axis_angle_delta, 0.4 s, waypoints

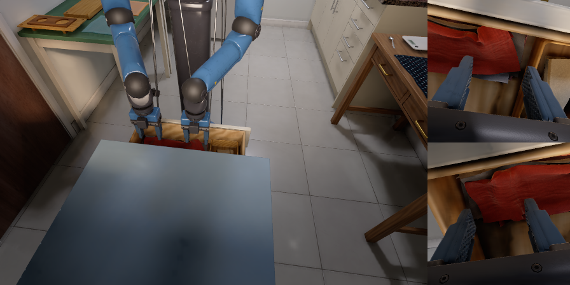R 336 -87 79, 0 0 -100, 0 100 0, 60. L 334 89 77, 0 0 -100, 0 100 0, 60. Base. Camera 892 199 727, -65 -5 -76, -11 99 3

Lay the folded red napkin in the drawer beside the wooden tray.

right position: 1.0 -5.8 10.6; rotation: -0.06 -0.77 0.64 15.4
left position: 1.2 7.2 10.8; rotation: 0.08 -0.76 -0.65 15.5
base: 0.0 0.0 0.0
